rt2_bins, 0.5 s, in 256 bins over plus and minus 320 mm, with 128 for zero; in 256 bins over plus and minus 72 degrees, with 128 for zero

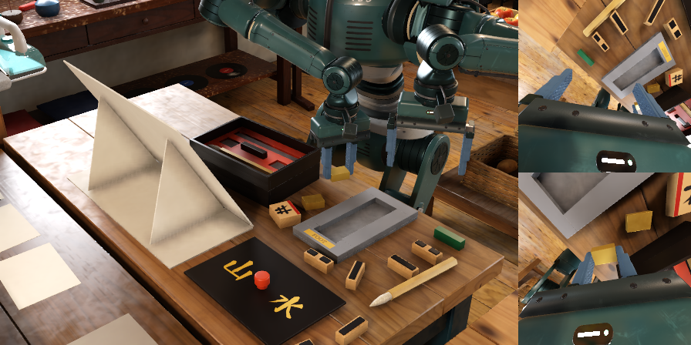R 297 153 52, 0 0 -100, 89 -46 0, 39. L 333 370 170, 0 0 -100, 47 -88 0, 110. Base. Camera 1236 871 745, -60 -61 -51, -70 71 -2

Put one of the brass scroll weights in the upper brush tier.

0 141 107 151 128 128 57 187 128 128 128 128 128 128 0 128 128 128
